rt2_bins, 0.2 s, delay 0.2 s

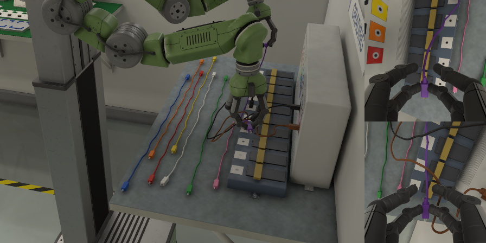R 492 -174 180, 10 0 -99, 94 33 10, 22, tips 19 -19 146, 18 19 147, -18 11 145, -18 -10 144. L 497 371 180, 35 -24 -90, -94 -11 -33, 23, tips 18 20 147, 18 -19 147, -18 -12 146, -18 10 145. Base. Camera 536 -1161 816, -19 81 -55, 97 24 2

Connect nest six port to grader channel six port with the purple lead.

0 132 159 130 125 126 167 210 128 128 128 128 128 128 128 128 128 128 128 128 129 120 125 94 107 141 209 128 128 128 128 128 128 128 128 128 128 128 128 128 128 128
